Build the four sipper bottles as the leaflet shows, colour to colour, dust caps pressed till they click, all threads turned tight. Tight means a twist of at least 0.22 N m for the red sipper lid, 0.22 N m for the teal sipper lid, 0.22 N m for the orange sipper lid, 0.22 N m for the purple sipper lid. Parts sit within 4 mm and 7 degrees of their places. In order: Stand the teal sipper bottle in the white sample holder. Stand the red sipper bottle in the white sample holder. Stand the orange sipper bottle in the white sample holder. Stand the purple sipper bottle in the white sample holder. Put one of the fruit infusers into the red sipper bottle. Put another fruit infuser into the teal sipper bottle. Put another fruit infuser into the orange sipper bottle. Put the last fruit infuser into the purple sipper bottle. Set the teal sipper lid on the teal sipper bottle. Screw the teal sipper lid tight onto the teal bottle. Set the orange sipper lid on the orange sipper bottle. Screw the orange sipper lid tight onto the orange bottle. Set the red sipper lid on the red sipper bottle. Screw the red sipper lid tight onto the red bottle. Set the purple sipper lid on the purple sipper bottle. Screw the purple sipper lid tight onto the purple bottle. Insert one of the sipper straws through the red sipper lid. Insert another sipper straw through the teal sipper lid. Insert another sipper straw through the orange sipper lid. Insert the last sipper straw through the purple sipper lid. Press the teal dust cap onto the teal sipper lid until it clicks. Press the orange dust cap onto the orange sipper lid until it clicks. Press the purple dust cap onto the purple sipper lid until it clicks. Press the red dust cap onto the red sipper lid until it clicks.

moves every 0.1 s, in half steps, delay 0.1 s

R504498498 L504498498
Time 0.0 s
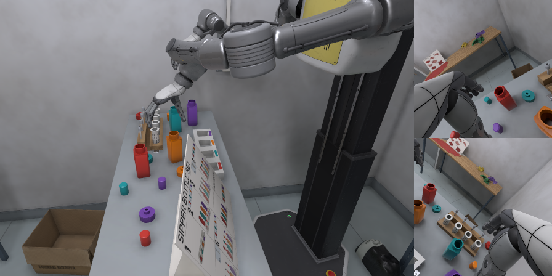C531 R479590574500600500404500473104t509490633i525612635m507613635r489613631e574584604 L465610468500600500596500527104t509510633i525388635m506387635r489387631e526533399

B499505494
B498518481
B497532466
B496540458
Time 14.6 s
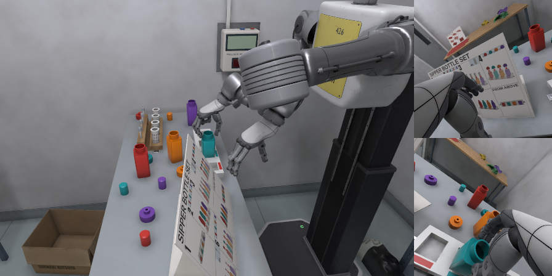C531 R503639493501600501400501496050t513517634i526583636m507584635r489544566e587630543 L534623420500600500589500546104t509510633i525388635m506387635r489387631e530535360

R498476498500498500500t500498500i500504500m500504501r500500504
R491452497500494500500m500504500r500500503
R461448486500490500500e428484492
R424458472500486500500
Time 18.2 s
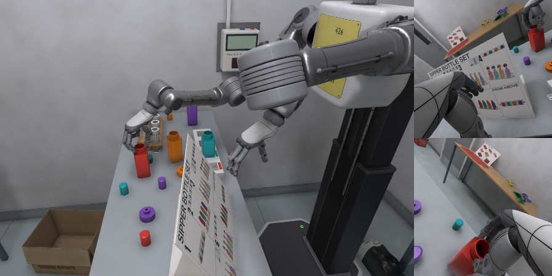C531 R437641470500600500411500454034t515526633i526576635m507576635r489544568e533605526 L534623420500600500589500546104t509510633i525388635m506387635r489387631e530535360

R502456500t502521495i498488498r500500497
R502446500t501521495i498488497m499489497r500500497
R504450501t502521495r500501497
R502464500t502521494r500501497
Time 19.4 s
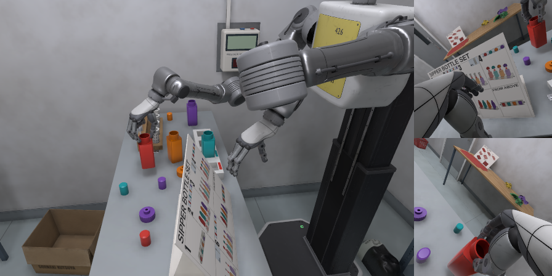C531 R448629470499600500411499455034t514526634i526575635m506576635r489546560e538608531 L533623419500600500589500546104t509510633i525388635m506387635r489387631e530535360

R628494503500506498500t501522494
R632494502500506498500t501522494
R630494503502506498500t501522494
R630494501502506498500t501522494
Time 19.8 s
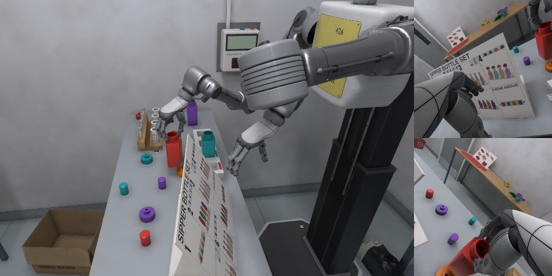C531 R476627471498600499408498460034t514526634i526575635m506576635r489546560e555620535 L534623420500600500589500546104t509510633i525388635m506387635r489387631e530535360

R630496501502506498500t501522494
R630500501501506496500t501522494
R606510503501504496500t501522494
R575522502502502498500t501522494
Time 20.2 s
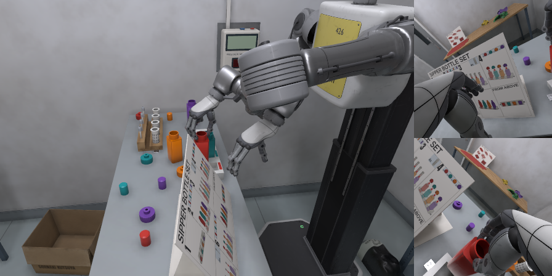C531 R502628471499600500407498464034t514526634i526575635m506576635r489546560e572627536 L534623420500600500589500546104t509510633i525388635m506387635r489387631e530535360

R540518499t501522494
R514508500t501522494
R504500501500500498500t501522494
Rt501522494
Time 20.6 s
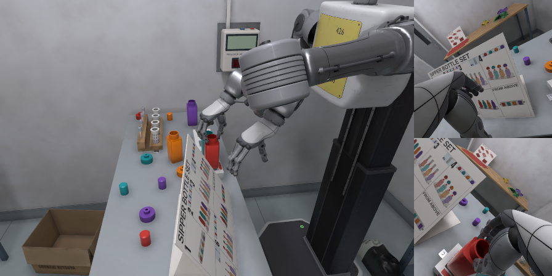C531 R507630471499600500407499464034t514526634i526575635m506576635r489546560e577629536 L533623420500600500589500546104t509510633i525388635m506387635r489387631e530534360

Rt501522494
R502500500t501522494
R502506500t501522494
R502508500t501522494
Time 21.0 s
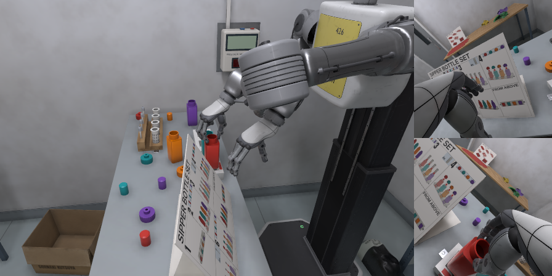C531 R507631471499600500407499464034t514526634i526575635m506576635r489546560e577629536 L534623420500600500589500546104t509510633i525388635m506387635r489387631e530535360

R502510500t501522494
R502510502t501522494
R502510502t501522494
R502510500t501522494e499498508
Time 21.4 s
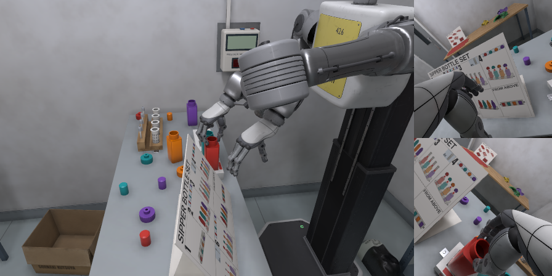C531 R507633471499600500407499464034t514526634i526575635m506576635r489546560e579629537 L534623420500600500589500546104t509510633i525388635m506387635r489387631e530535360

R502510500t501522494
R502508502t501522494
R502508502t501522494
R502510502t501522494
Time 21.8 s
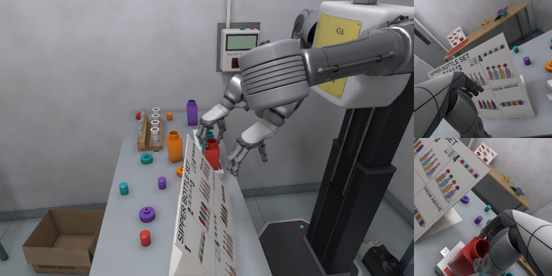C531 R507636471499600500407499464034t514526634i526575635m506576635r489546560e579629539 L534623420500600500589500546104t509510633i525388635m506387635r489387631e530535360

R502510502t501522494
R502510502t501522494
R502510500t500522494
R502508500t500517496i498491498m500492498
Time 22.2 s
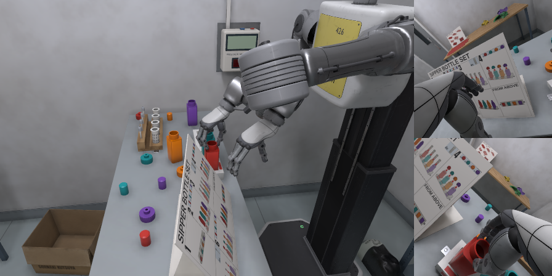C531 R507639471499600500407499464034t514526634i526575635m506576635r489546560e581629539 L534623420500600500589500546104t509510633i525388635m506387635r489387631e530535360

Rt500507499i499496499m500497499
Rt500499500i500501500m500501500
hold
Ri500501500m500501500
Rt500499500i500501500m500501500
Rt500498500i500502500m500503500
Rt499494500i500507500m500506500r500499503
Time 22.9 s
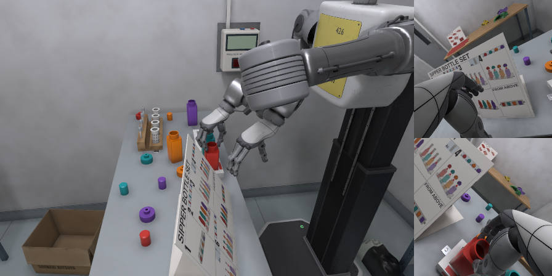C531 R507639471499600500407499464038t514523634i526578636m506578635r489546560e581629539 L534623420500600500589500546104t509510633i525388635m506387635r489387631e530535360

Rt499495500i500506500m500506500r500499506
Ri500504500m500503500r500499507
Rt500499500r500499506
R497488505t500498500i500502500m500501500r500499505
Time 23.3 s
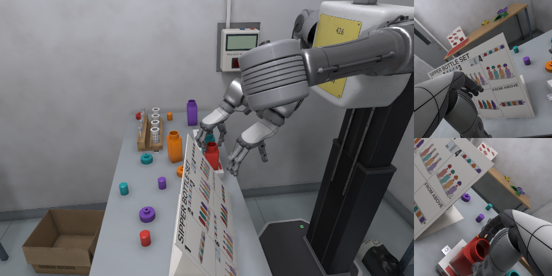C531 R507639471499600500407499464049t513518634i526583636m506584635r489545566e581629539 L534623420500600500589500546104t509510633i525388635m506387635r489387631e530534360

R486470511500502500500t499496500i500504500m500503500r500499504
R462464525
R432472544500504500500
R411480559500504500500
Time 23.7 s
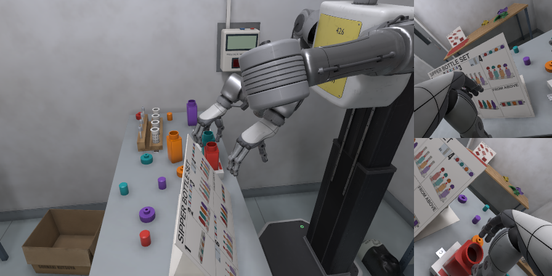C531 R501634475499600500406499465056t513515634i526587636m506586635r489544571e573627540 L534623419500600500589500546104t509510633i525388635m506387635r489387631e530534360

R403486565500504500500
R405488562500504500500
R407488562500506500500
R418490554
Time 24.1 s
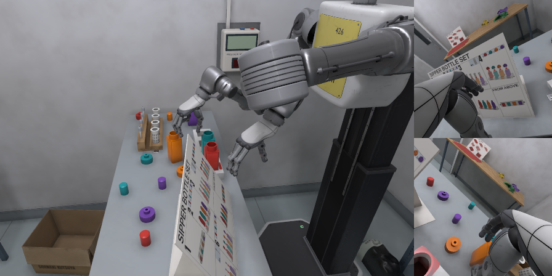C531 R479631488501600500405501468056t513514634i526587636m506587635r489544571e561621546 L533623420500600500589500546104t509510633i525388635m506387635r489387631e530535360

R438492541
R462492527501502504500
R486496512
R500498502
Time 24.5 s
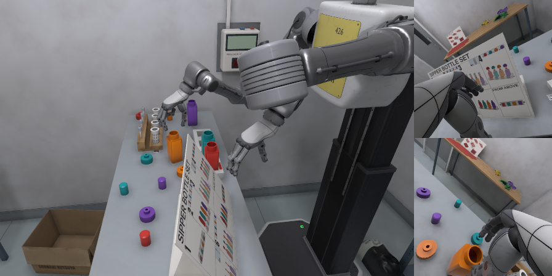C531 R467630496500600500405500470056t513514634i526587636m506587635r489544571e556618548 L533623420500600500589500546104t509510633i525388635m506387635r489387631e530535360

hold
hold
hold
R502520500
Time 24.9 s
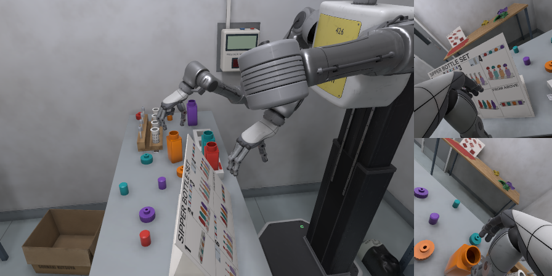C531 R467630496500600500405500470056t513514634i526587636m506587635r489544571e556618548 L534623420500600500589500546104t509510633i525388635m506387635r489387631e530535360

R502542500
R502546500
R502542500t500503500i500498500m500498500
R502526500t501506500i500495500m500495500
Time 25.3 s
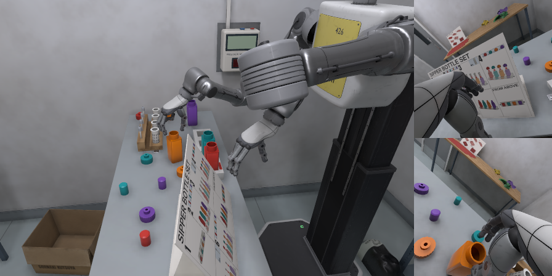C531 R467638496500600500405500470056t513514634i526587636m506587635r489544571e560620548 L534623420500600500589500546104t509510633i525388635m506387635r489387631e530535360

R502508500
Rt501505500i500495500m500495500
Rt501504500i500494500m500495500
Rt501504500i500494500m500495500
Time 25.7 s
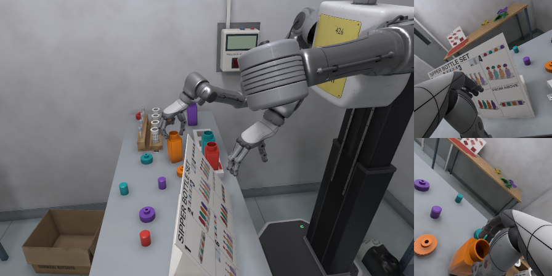C531 R467641496500600500405500470044t514521634i526582636m506581635r489544571e561620548 L534623420500600500589500546104t509510633i525388635m506387635r489387631e530535360

Rt501504500i500494500m500495500
Rt501504500i500494500m500495500
Rt500499500i500494500m501500500
Rt500505499i499497499m500498499
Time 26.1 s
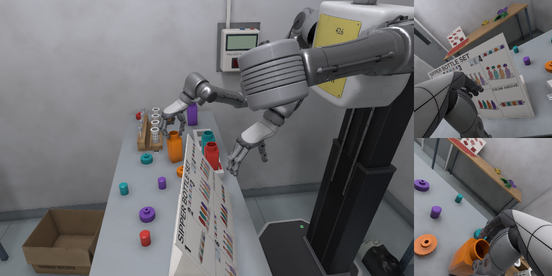C531 R467641496500600500405500470037t514523634i526575636m506576636r489544571e561620548 L534623420500600500589500546104t509510633i525388635m506387635r489387631e530535360

Rt501515497i499495498m500494498r500500498
Rt502523495i499492498m500490497r500500497
R502494502t501517496i499493498m500493497r500500497
R502476502t501516496i499491498m500491497r500500497
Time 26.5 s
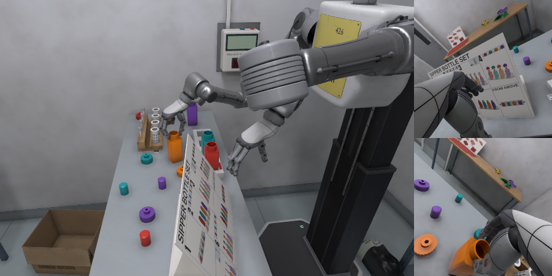C531 R467641496500600500405500470034t514525634i526575636m507576635r489544569e561620548 L534623420500600500589500546104t509510633i525388635m506387635r489387631e530535360

R502454500t501516496r500500497
R502446500t501517496r500500497
R504452499t501518496r500500497
R504470499t501519496i498490498r500501497
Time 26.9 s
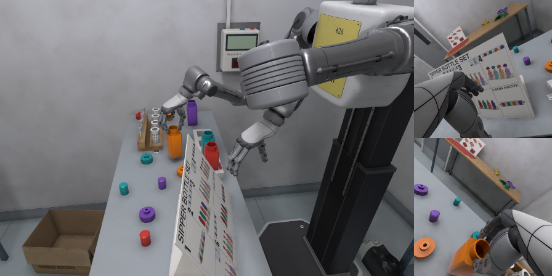C531 R467632496500600500405500470034t514525634i526574635m507576635r489544565e557618548 L534623420500600500589500546104t509510633i525388635m506387635r489387631e530535360

Rt502521495i498489498m499489497r500501497
Rt502523494i498488497r500501497
R500498500t502523494r500501498
R504498501t502523494
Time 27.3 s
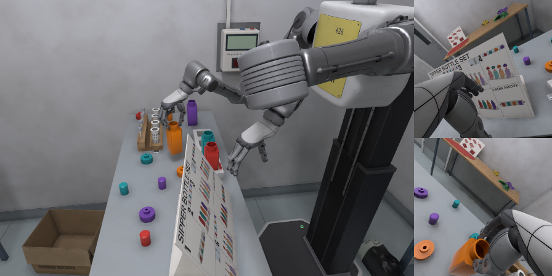C531 R467629496500600500405500470034t514525634i526574636m506575635r489545562e556618548 L534623420500600500589500546104t509510633i525388635m506387635r489387631e530535360

R527494514500506500500t502523494r500502499e514504514
R554492532500514500500t502523494
R579488548500524500500t501523494
R597486559500534498500t501523494
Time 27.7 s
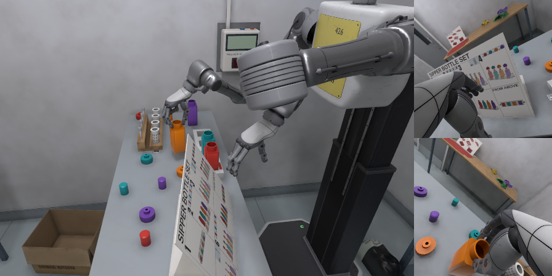C531 R474628501499600500403499477034t514525634i526574636m506575635r489547560e565621552 L533623420500600500589500546104t509510633i525388635m506387635r489387631e530535360

R606490564500538498500t501523494
R604496562500536498500t501523494
R579510546500528498500t501523494
R552522530502518498500t501523494
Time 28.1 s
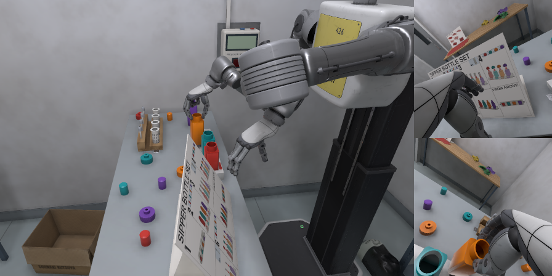C531 R496627514499600498400499503034t514525634i526574636m506575635r489547560e584626554 L534623420500600500589500546104t509510633i525388635m506387635r489387631e530534360

R527518514t501523494
Rt501523494
R502500500t501523494
Rt501523494
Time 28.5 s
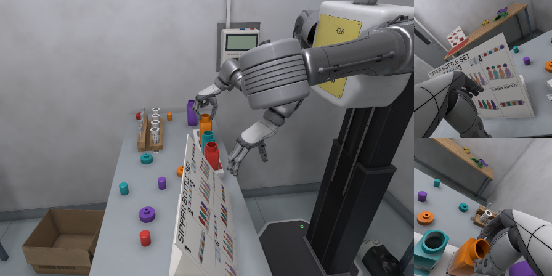C531 R500630517500600499400500509034t514525634i526574636m506575635r489547560e588627555 L533623420500600500589500546104t509510633i525388635m506387635r489387631e530534360

Rt501523494
R500502502t501523494
R498506502t501523494
R500508502t500523494m501489496
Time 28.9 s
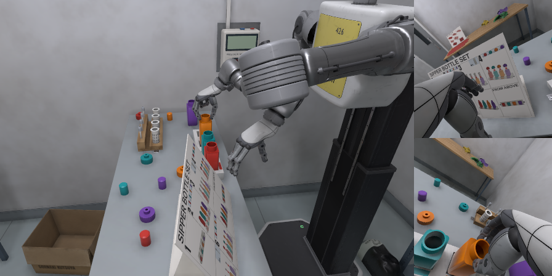C531 R500631517500600499400500509034t514525634i526574636m506575635r489547560e588627555 L534623420500600500589500546104t509510633i525388635m506387635r489387631e530534360

R502510500t500523494
R502510500t500523494
R504510499t500523494
R504508499t500523494
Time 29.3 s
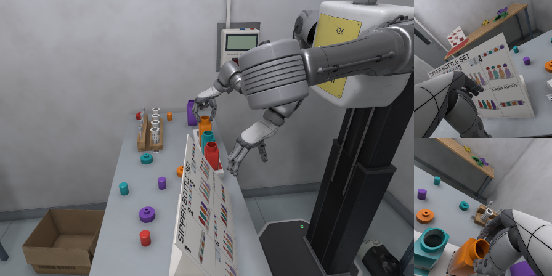C531 R500633517500600499400500509034t514525634i526574635m507575635r489547560e590627555 L534623420500600500589500546104t509510633i525388635m506387635r489387631e530534360

R502508498500500502500t500523494
R502510498t500523494
R504510497t500523494
R504508499t500523494
